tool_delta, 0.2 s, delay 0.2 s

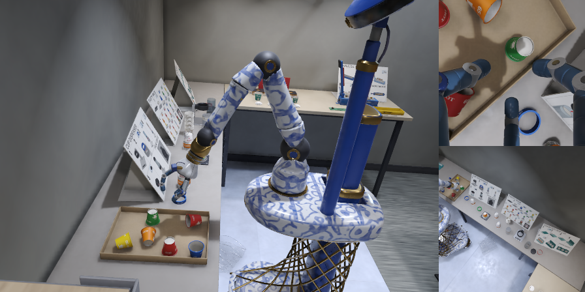R -130 738 1007, -48 85 -20, -40 -1 92, 52, tips 0 -34 147, 29 17 146, -29 17 147. Base. Camera 877, 3 46 88, 100 -7 0

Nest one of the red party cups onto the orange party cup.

R512387520503482514501t500500500i500500500m500500500 B500500500
